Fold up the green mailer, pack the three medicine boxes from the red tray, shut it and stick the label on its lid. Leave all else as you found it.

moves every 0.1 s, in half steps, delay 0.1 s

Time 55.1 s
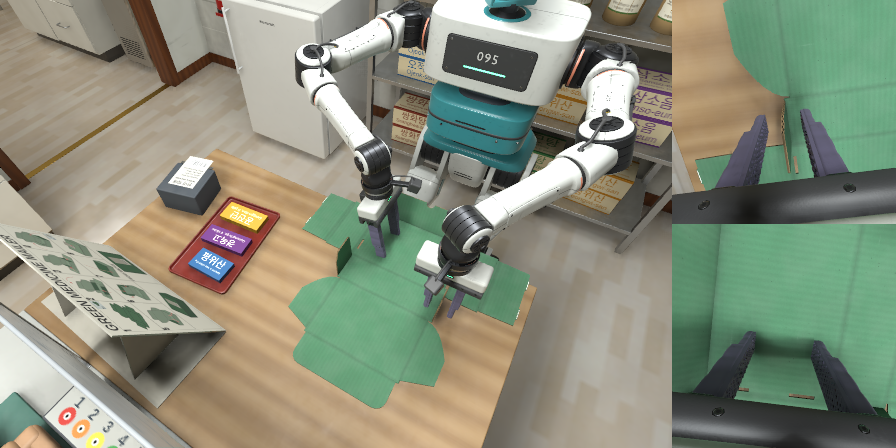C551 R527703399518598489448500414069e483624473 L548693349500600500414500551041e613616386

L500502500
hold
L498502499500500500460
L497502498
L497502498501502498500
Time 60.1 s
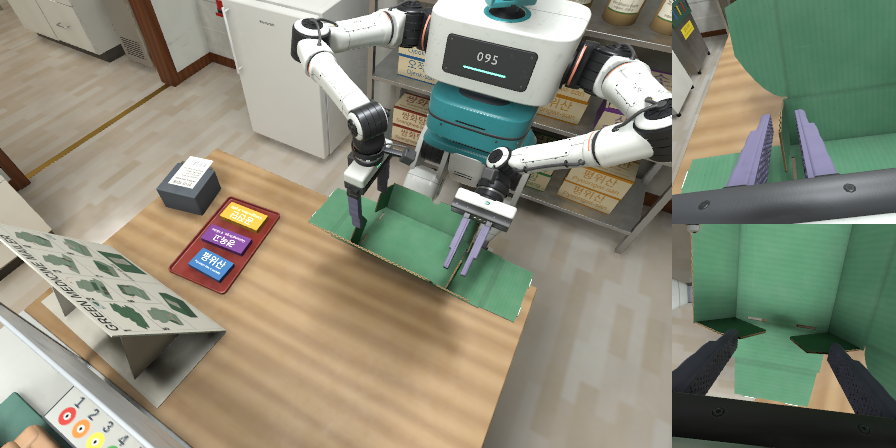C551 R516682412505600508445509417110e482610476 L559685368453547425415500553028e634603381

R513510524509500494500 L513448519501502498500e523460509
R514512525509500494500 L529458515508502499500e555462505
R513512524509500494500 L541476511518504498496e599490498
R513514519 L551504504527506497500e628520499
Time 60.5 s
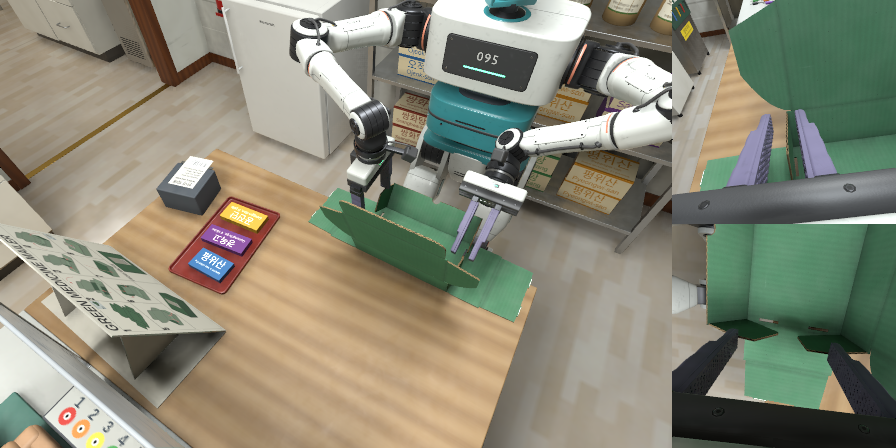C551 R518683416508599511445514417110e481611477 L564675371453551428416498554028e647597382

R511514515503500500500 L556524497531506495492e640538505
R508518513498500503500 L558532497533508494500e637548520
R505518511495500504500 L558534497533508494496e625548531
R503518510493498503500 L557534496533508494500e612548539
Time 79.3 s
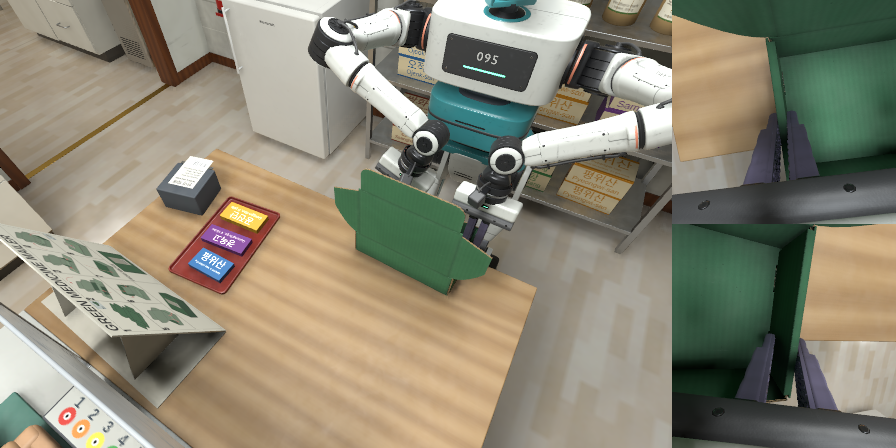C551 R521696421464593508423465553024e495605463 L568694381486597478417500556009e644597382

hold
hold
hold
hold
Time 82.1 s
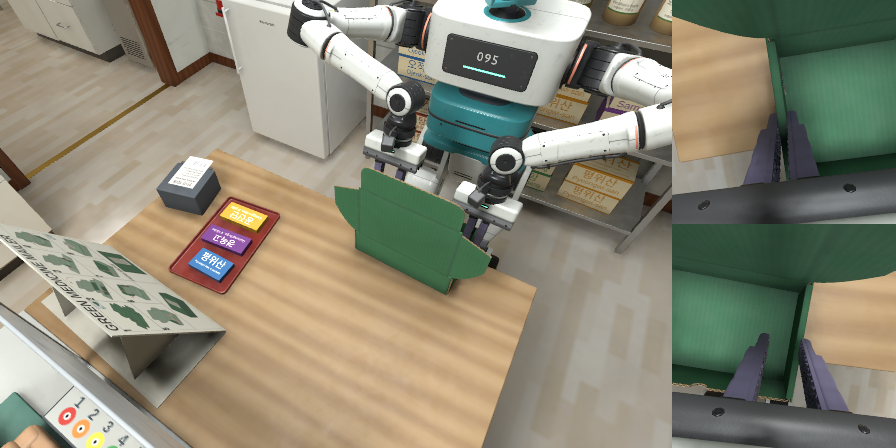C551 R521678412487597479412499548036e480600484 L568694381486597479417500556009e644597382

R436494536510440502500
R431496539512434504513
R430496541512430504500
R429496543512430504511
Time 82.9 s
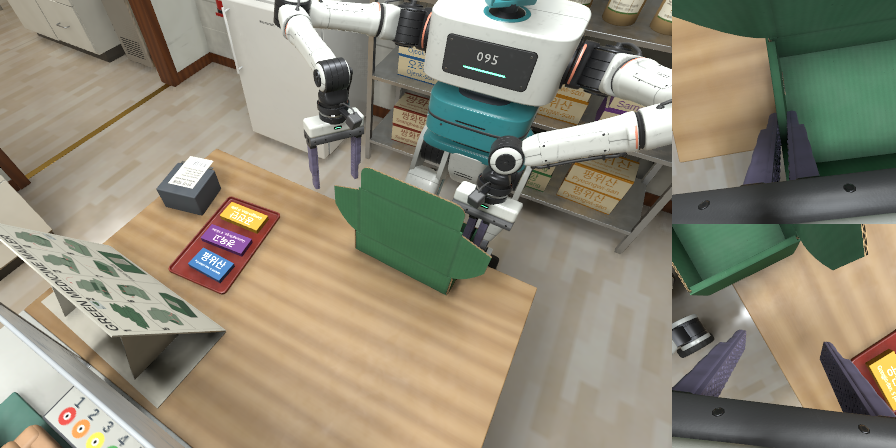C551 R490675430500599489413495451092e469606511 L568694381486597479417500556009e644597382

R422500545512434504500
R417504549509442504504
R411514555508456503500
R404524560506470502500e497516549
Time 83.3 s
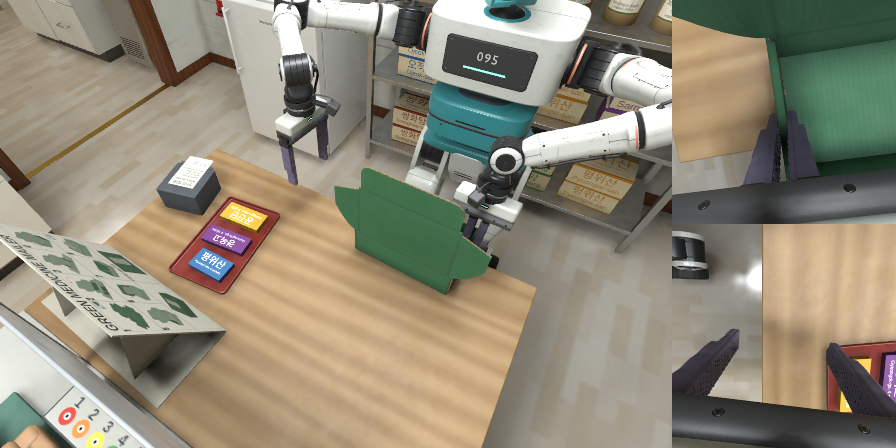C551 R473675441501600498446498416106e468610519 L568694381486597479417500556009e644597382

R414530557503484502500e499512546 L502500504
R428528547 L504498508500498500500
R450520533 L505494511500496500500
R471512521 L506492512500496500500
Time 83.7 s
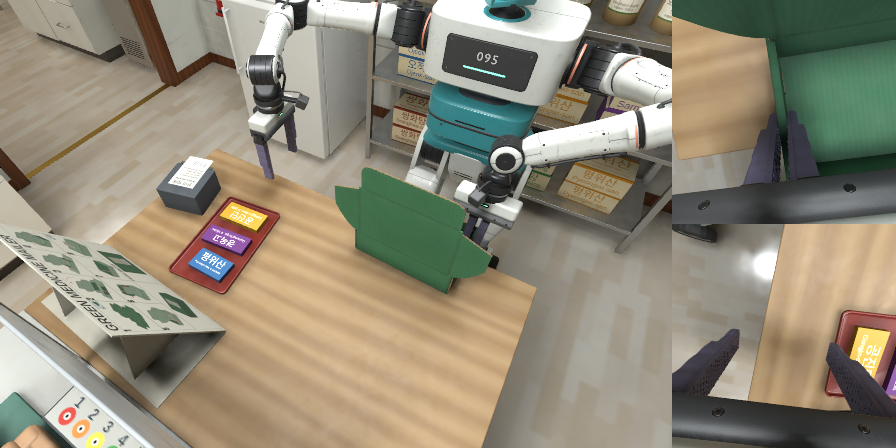C551 R455681453500600500454500411106e468613528 L569693382486597478417500555009e645596382

R487506508 L508494510500496500500
R496502502 L504494508500496500500
L501496506
L500498503
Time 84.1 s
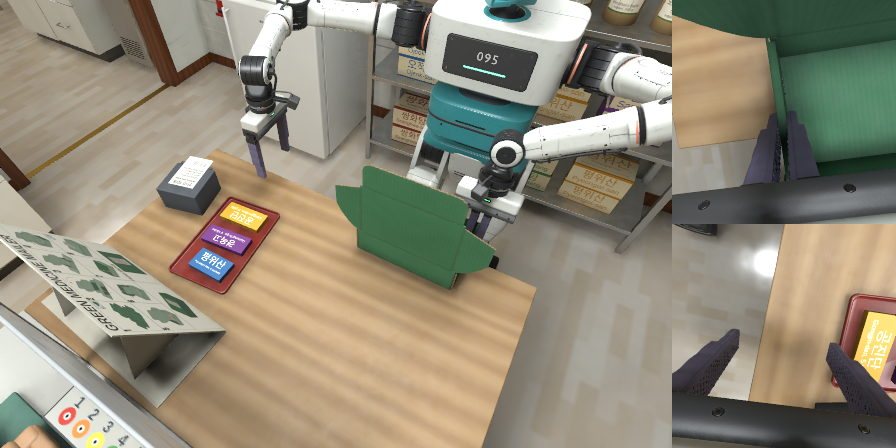C551 R452682455500600500454500411106e468614529 L570692384487597478415501553009e645595383

hold
hold
B502500500
B509500500
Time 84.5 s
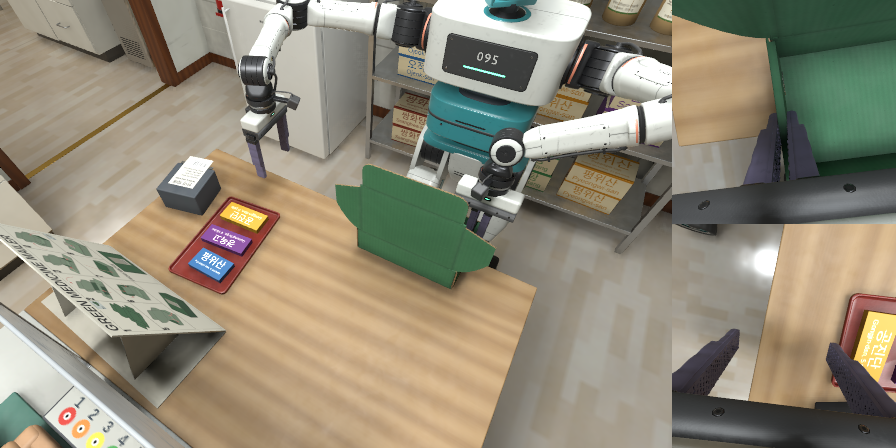C551 R452682455500600500454500411106e468614528 L570692384487597478415501553009e645595382

B522500500
B537500500
L498502496502500501500 B548500501
B554500501
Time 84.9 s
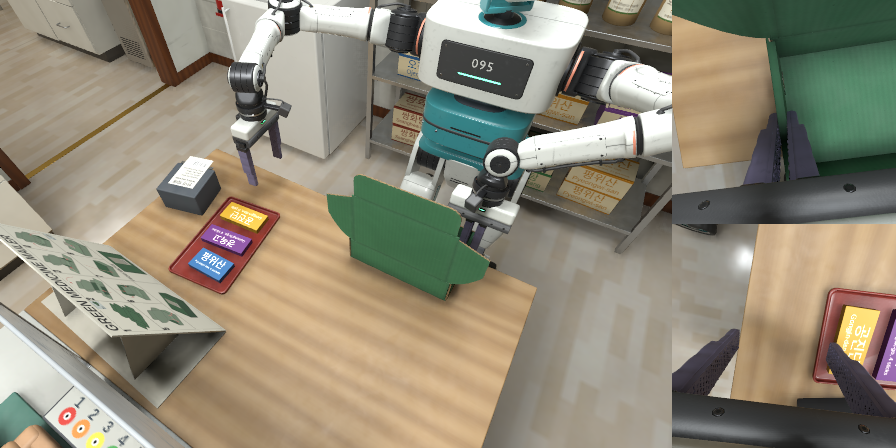C551 R444682442500600499454499411106e460614516 L562692372487597478415500553009e637595370

B553500500
L499500502 B547500500
B537500500
B523500500
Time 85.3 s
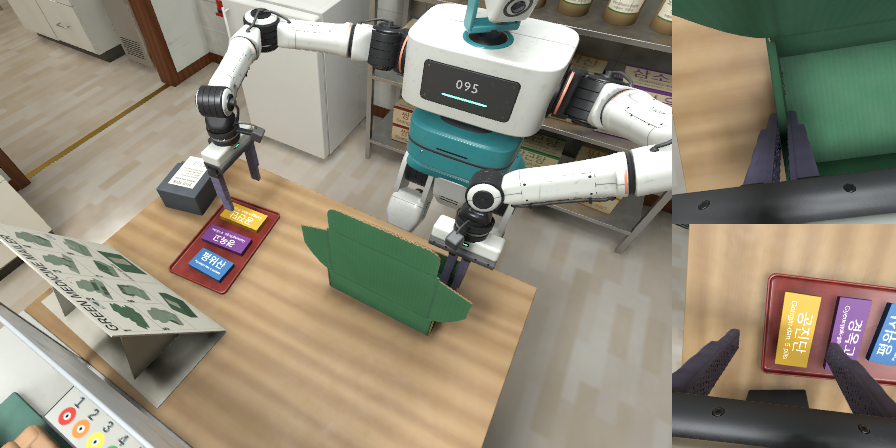C551 R433682424500600500455500411106e449614498 L551692353487597478415500552009e626595352

B508500500
hold
hold
hold
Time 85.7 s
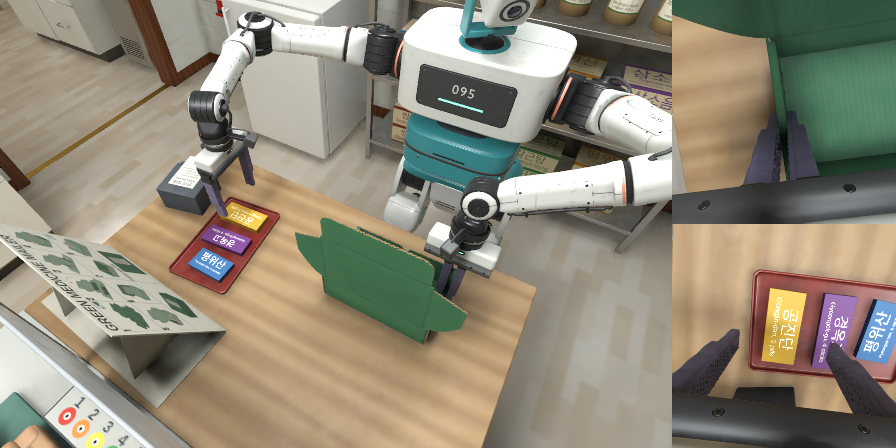C551 R432682423500600500455500411106e448614496 L550692352487597478415500553009e625595350

hold
hold
R500502500500500500467
R500512500 L500502500
R499526502 L500506500
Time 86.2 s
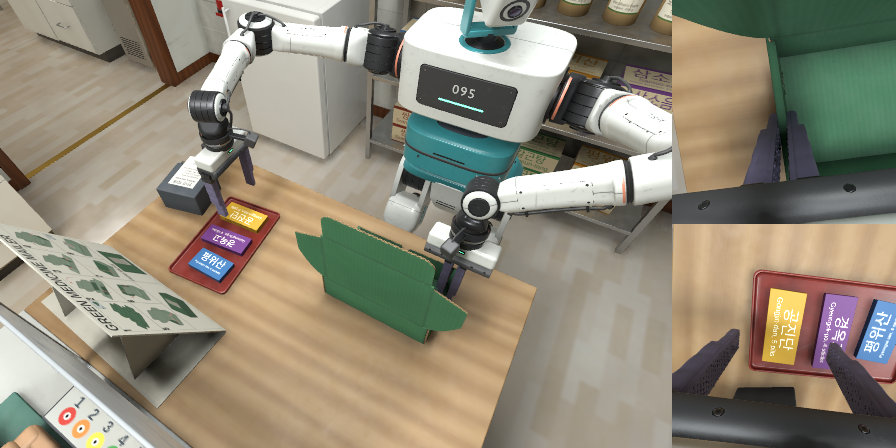C551 R432683422500600500455500411106e448614496 L550692352487597478415500553009e625595350

R499538502 L500508500
R499544502 L500508500500500500532
R500544503
R499540502
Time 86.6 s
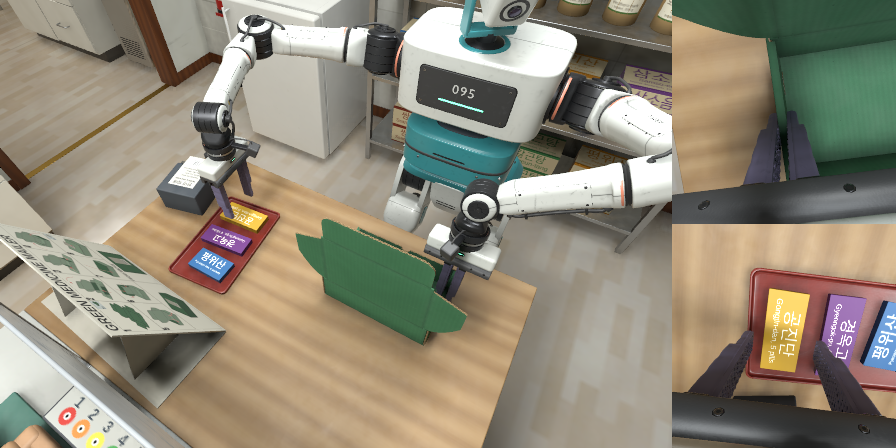C551 R432691423500600500455500411073e448616496 L550694352486597478415500553009e625596350

R500534500
R500530500
R500526500
R500520500500500500473 L499498502
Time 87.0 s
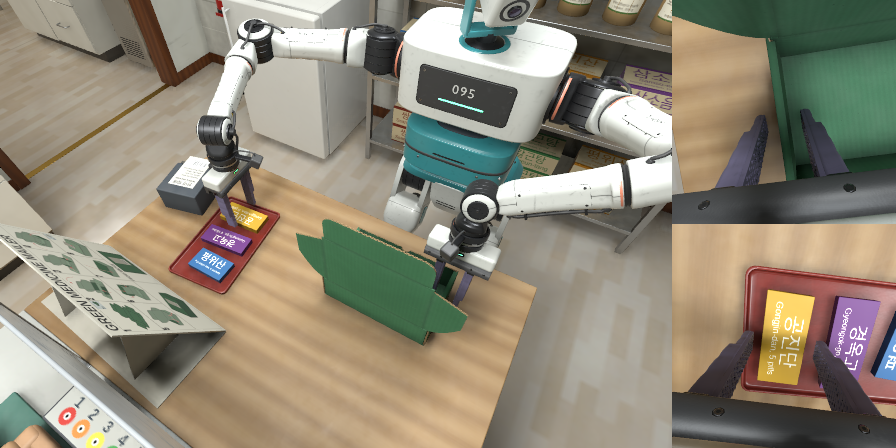C551 R432699423500600500455500411073e448618495 L550694352487597478415500553041e625596350

R500512500 L502486504
L504468508
L506450512
L511440512500504500500
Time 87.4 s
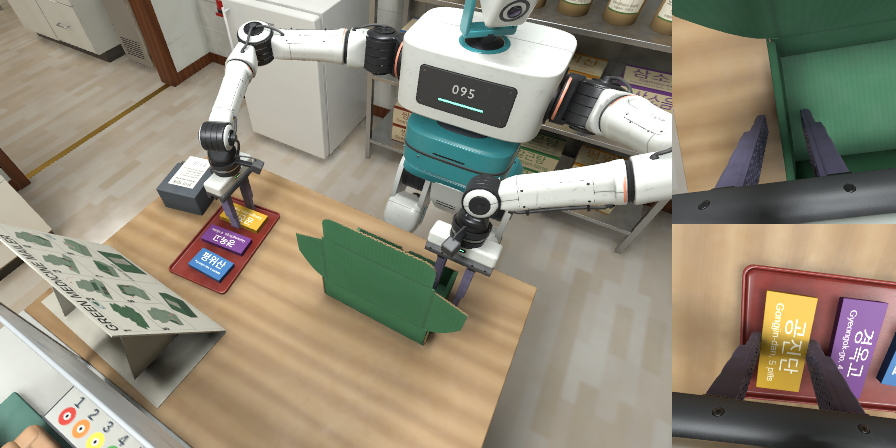C551 R432701423500600500455500411055e448619495 L551689353487597478415500553041e627593351

L511444505499518502500
L512456496500534503500
R500498500500500500490 L515466489499548504500e569506507
R500496500 L516474484500556507500e573516507
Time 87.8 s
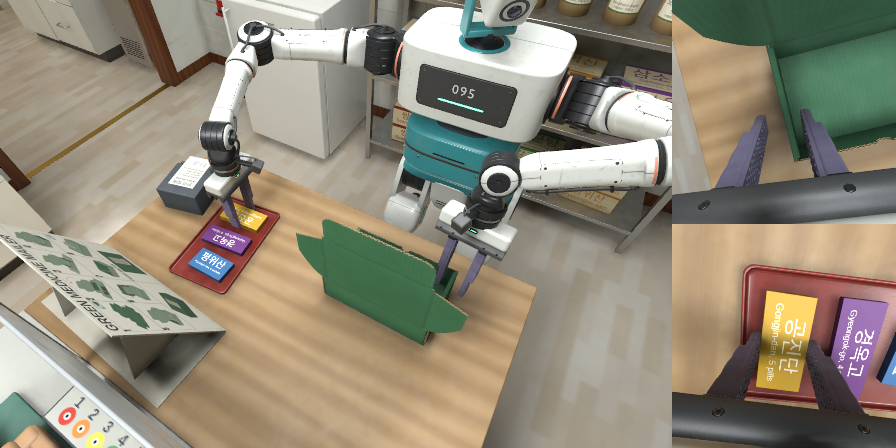C551 R432701423500600500455500411054e448619495 L553677353481596481426499568041e639591353

R500488500 L517476483500560507500
R501476498 L518476481498562506500
R500458500 L519478484498562506500
R500448500 L519478484500562507500
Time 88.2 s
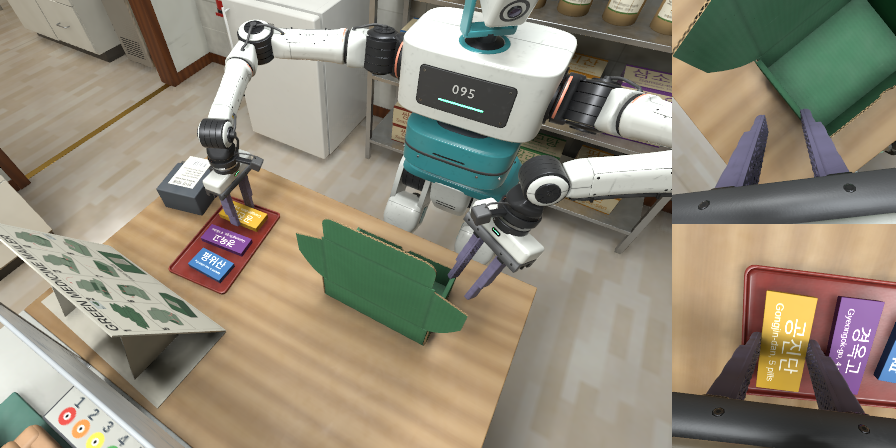C551 R432697423500600500455500411054e448618496 L557672350469595491465497593041e654598354

R500454500 L519476484499562509500
R500470500 L519476484497562508500
R500486500 L520476485498562506500e515512503
L520474482500560507500e504506501
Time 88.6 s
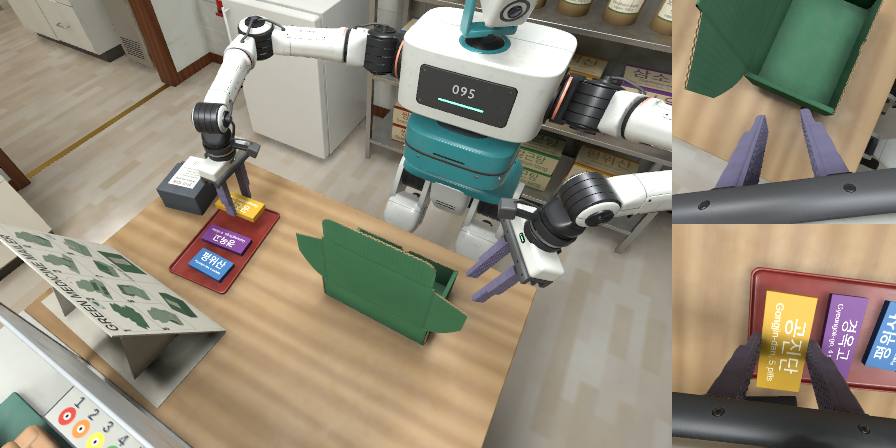C551 R432688423500600500454500411054e448616496 L562666346463592507512497599041e661603356

L510464475501554513500
L494450467502548518505
L474436457508532523500
L457426450513516526500
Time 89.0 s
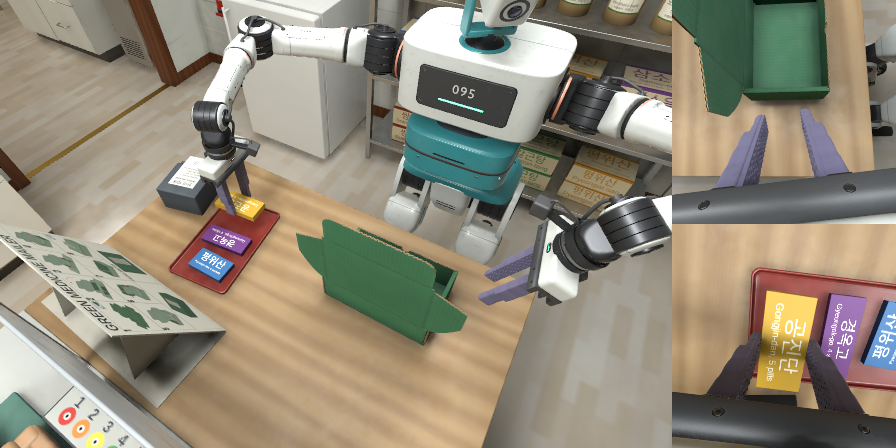C551 R432688423500600500455500411054e448616496 L563658341459589522546499589041e660604355

L449424447515506528500
L451428451513500526500
L463448462511498520500
L476468476506498512500
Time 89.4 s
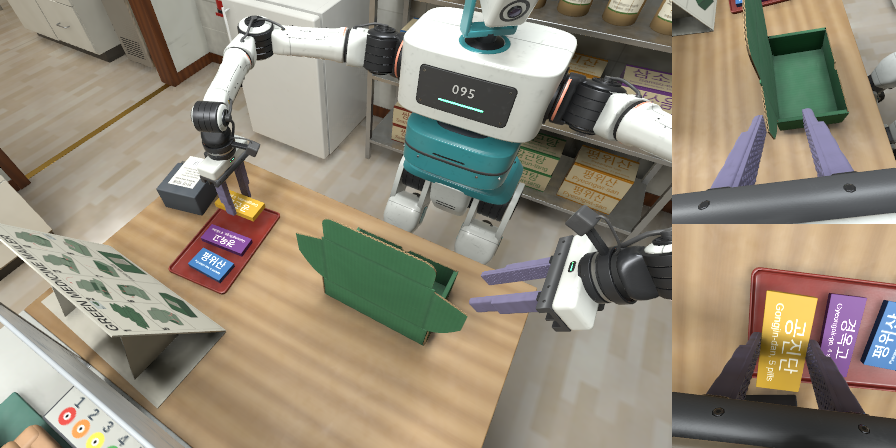C551 R432688423500600500455500411054e448616496 L552640329443574535552500585046e647605350

L488484489503500507500
hold
hold
hold
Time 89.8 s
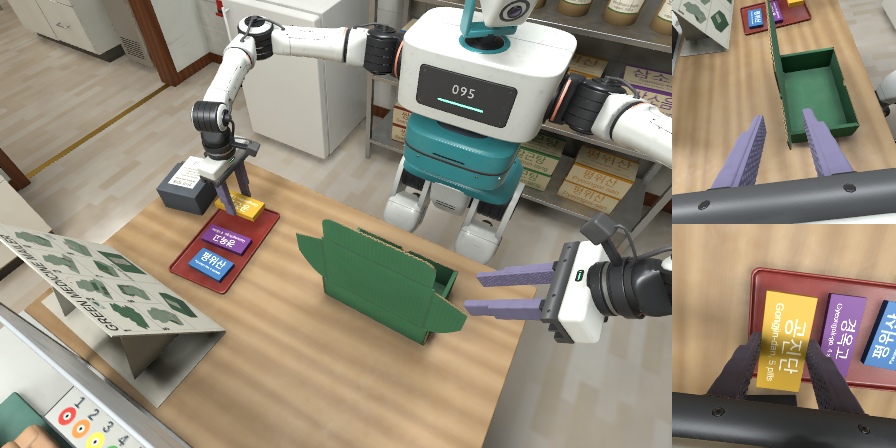C551 R432688423500600500455500411054e448616496 L549637327440571537553500585046e645605350

hold
hold
R502498501 L502500501
hold
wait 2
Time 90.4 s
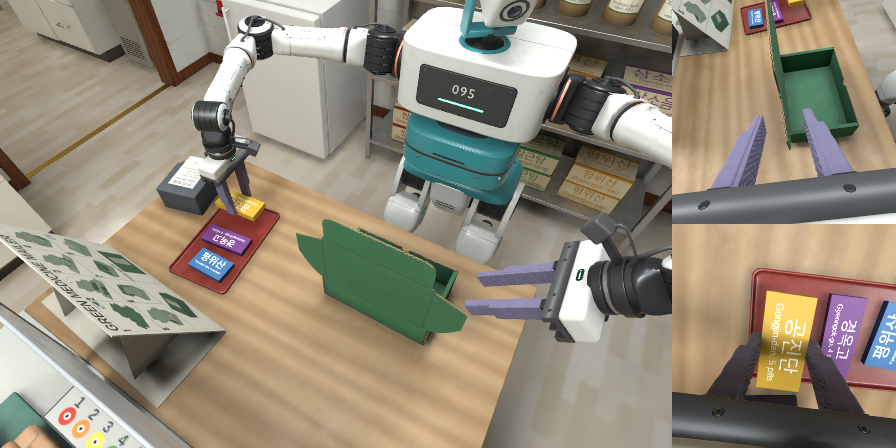C551 R432688423500600500455500411054e448616496 L550637327440571537553500585046e646605350

R511498495
R529494486500502500500e500490493
R553486473e499484480
R576480461500504500500
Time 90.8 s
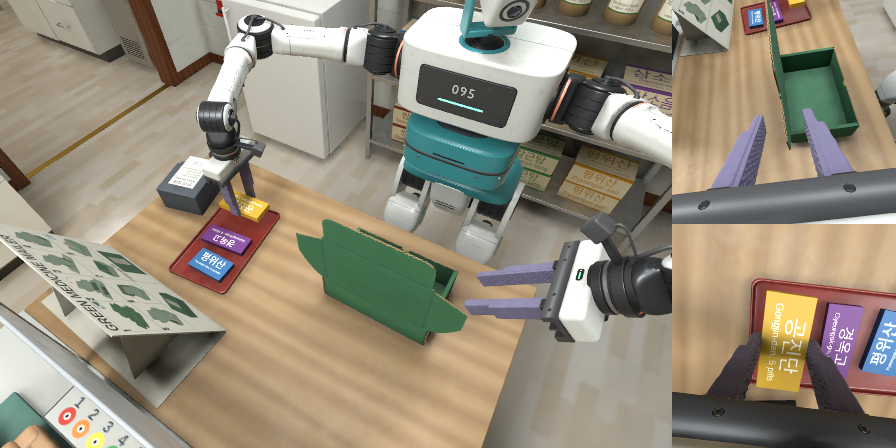C551 R438687420500600500454500411054e448614494 L550637327440571537553500585046e646605350

R595478452
R606474447501506498500 L500500500
R611474443500506497500
R609474442498504499500e511472425
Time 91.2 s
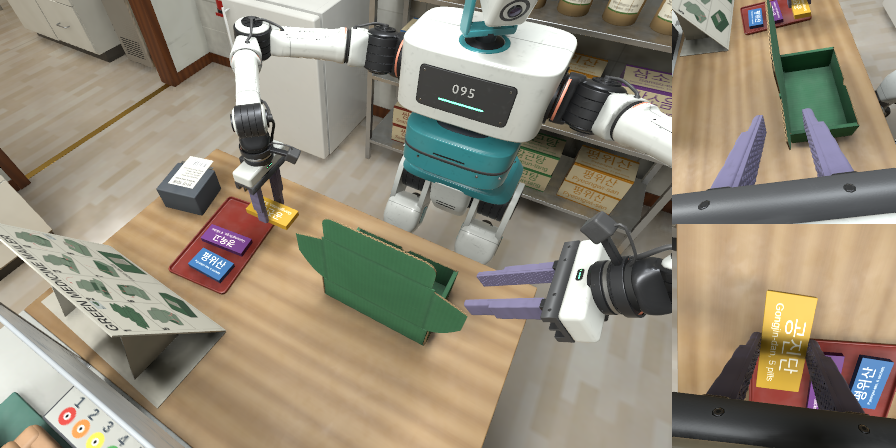C551 R461681408500600500450500413054e448611482 L550637327440571537553500585046e646605350

R609478442500504500500e518470415
R610482438498504499500e524476410
R607490434e531482407
R606494433
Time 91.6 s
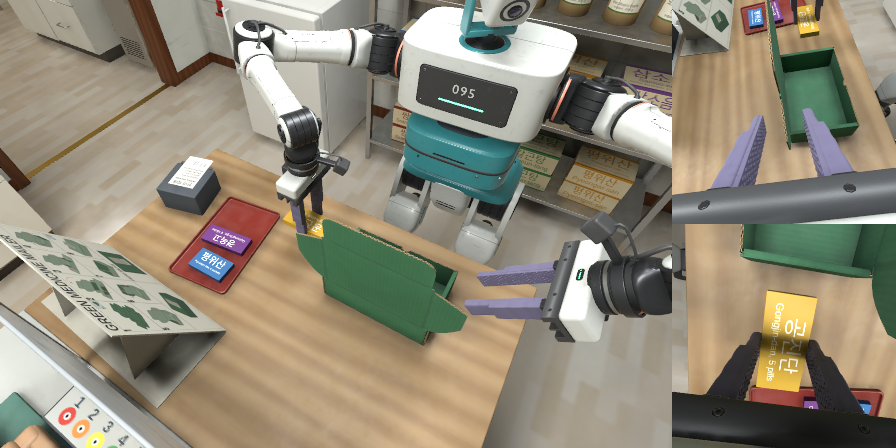C551 R482678396499600500448500415054e451606467 L550637327440571537553500585046e646605350

R604498431
R605500430
R605500430
R601504432e576494412
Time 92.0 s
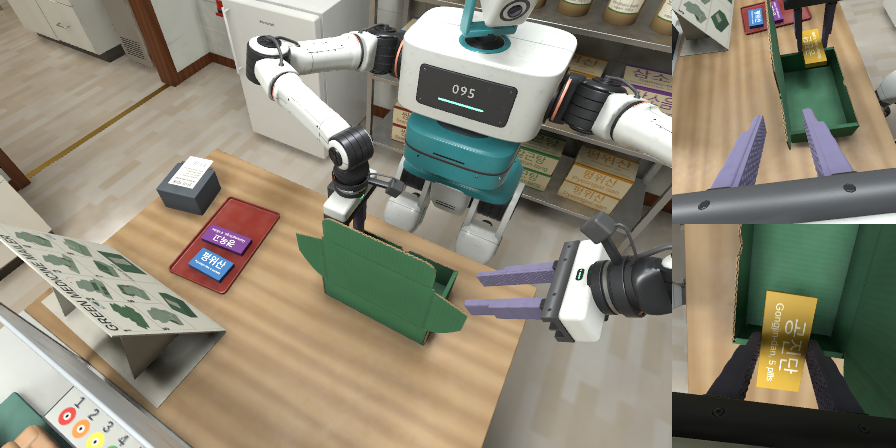C551 R509677378500600500448500415054e466604439 L550637327440571537553500585046e646605350

R587522442498500499500e567508429
R567542454e552524446
R536564474e527534468
R509578491e509536484
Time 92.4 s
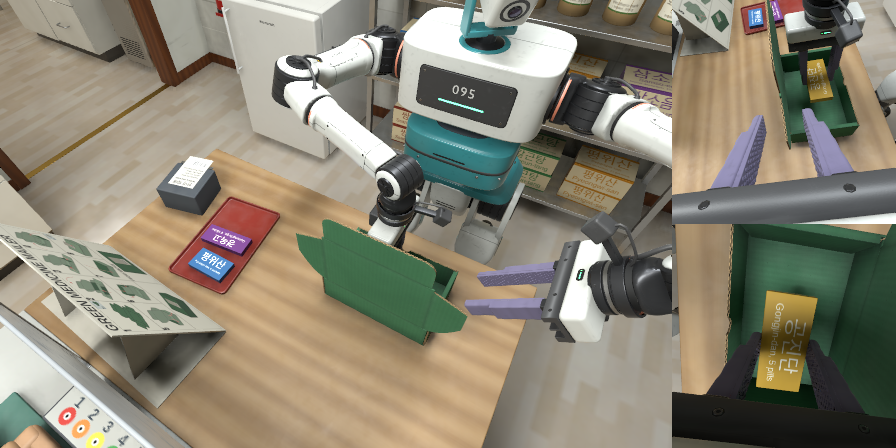C551 R524686368500600501448500415054e478608426 L550637327440571537552500585046e646605350

R497572500e500534493
R497558500 Le500492503
R497540500
R499524502500500500518
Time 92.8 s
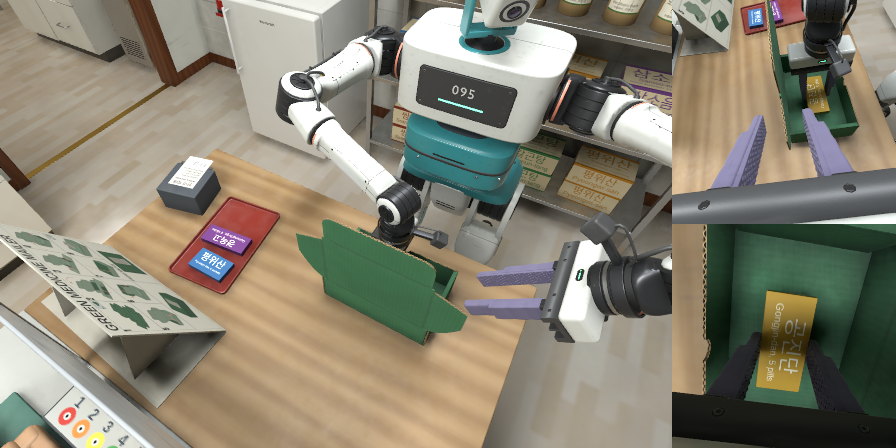C551 R524700368500600500448500415054e478614425 L549637327440571537552500585046e646604350

R500510500
hold
hold
hold
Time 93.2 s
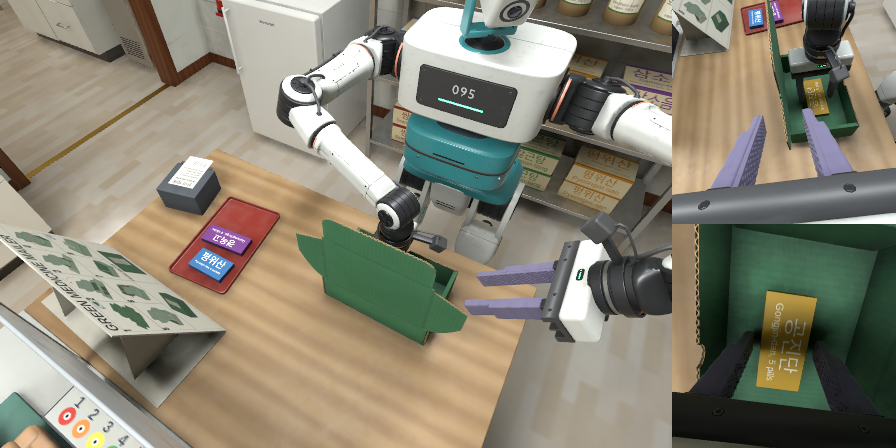C551 R524701368500600500448500415072e478615425 L550637327440571537553500585046e646604350

hold
R500498500
R500486500
R500468500
R498440499
R496418502
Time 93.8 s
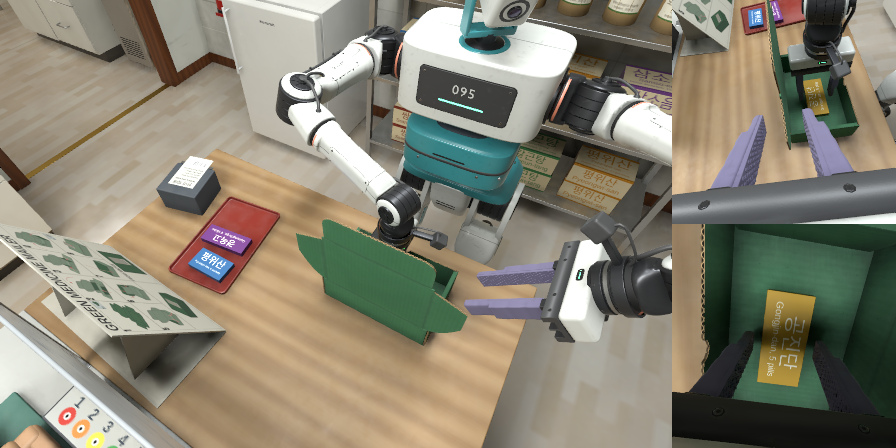C551 R524696368500600500448500415072e478611426 L550637327440571537553500585046e646604350

R479412512
R456422528
R426454546
R399486561
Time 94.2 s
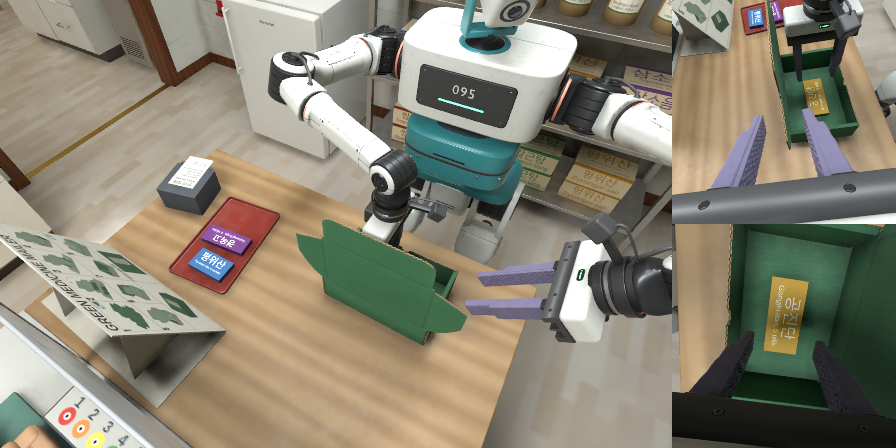C551 R517678372500600499448499415072e470604435 L550637327440571537553500585046e646604350

R389500568
R387500567
R386502562e449506591
R385504556502498501504e459504591
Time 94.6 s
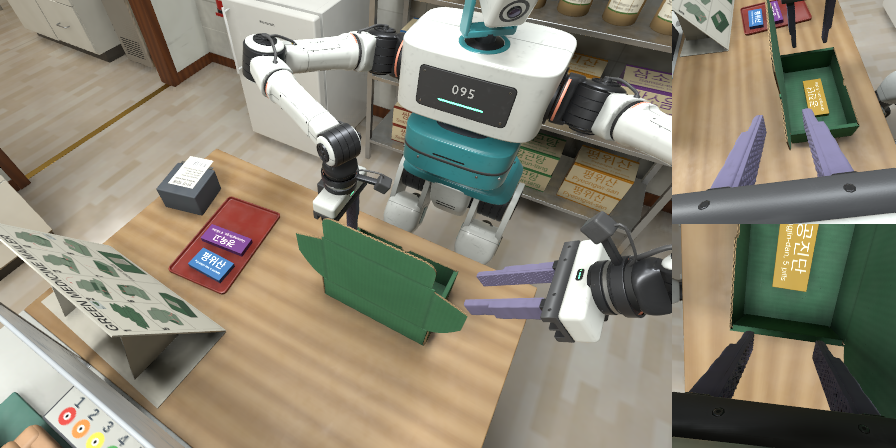C551 R492677387500600499448500415072e455605456 L550637327440571537553500585046e646604350

R382506547
R376510538502496501511
R373514528502494501500
R374514524502494501517
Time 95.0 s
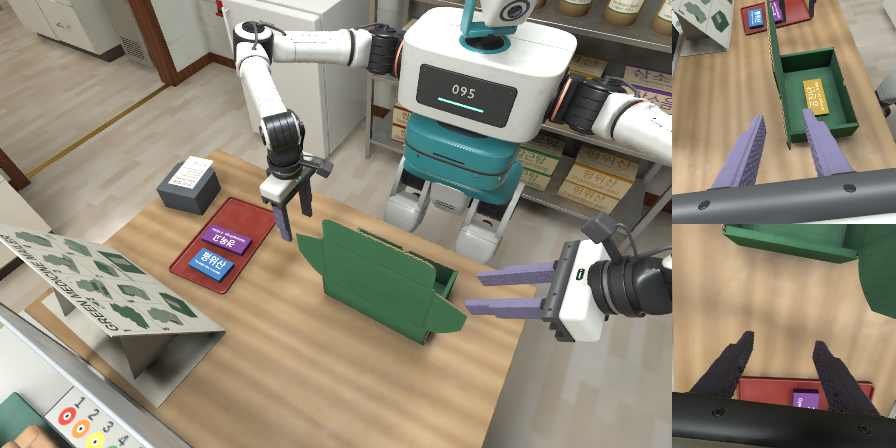C551 R465679397501600499450500413078e450609472 L550637327440571537552500585046e646604350

R373514521502492501500
R374514519500492503507
R385512517500494503500e499502504
R402510514499494502500
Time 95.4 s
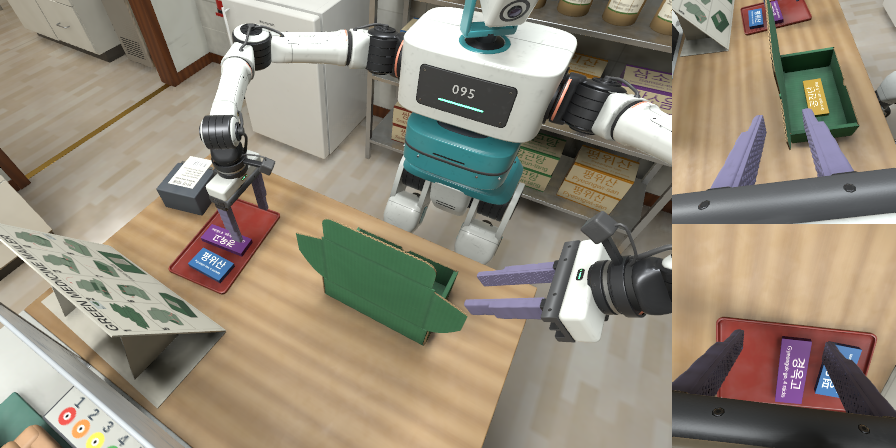C551 R437682402501600500455500411096e448612476 L550637327440571537552500585046e646604350

R429506507499496502500
R456504503
R480502501
hold
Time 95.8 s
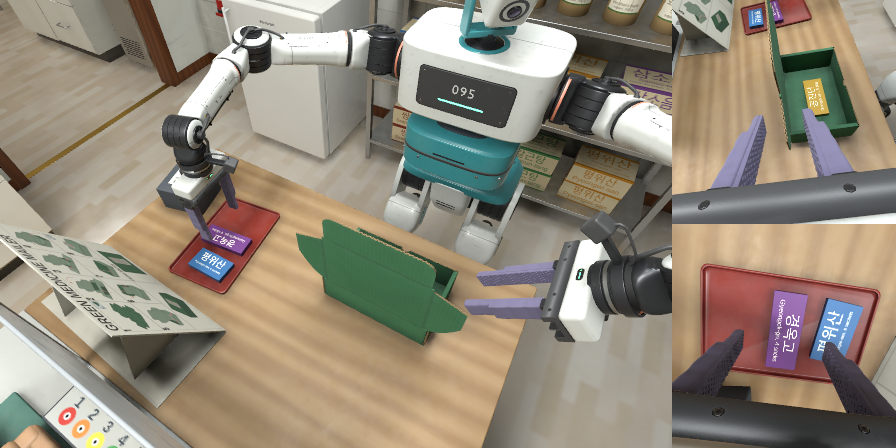C551 R423684404501600500457500410096e449613475 L550637327440571537552500585046e646604350

R501498498
hold
hold
hold
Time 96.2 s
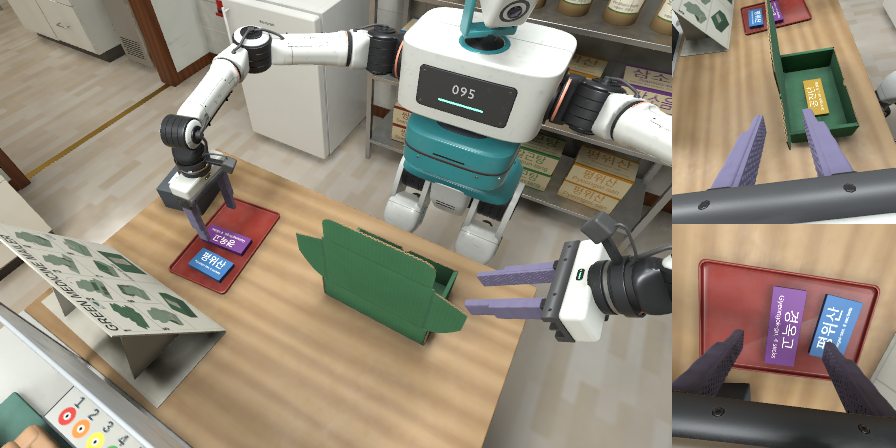C551 R423683404500600500457500410096e449613475 L550637327440571537553500585046e646604350

R500512500500498500470
R500526500
R500540500
R500546500
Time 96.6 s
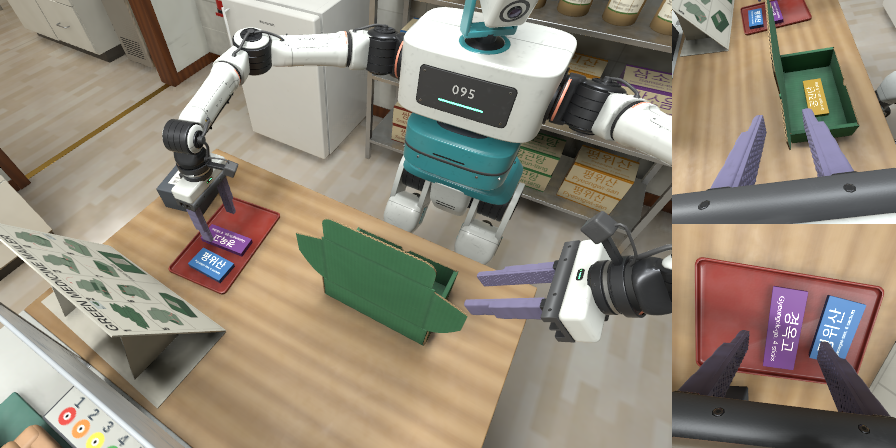C551 R423689404500600500458500409066e448615475 L550637327440571537553500585046e646604350

R500544500
R500540500
R500536500
R500530500
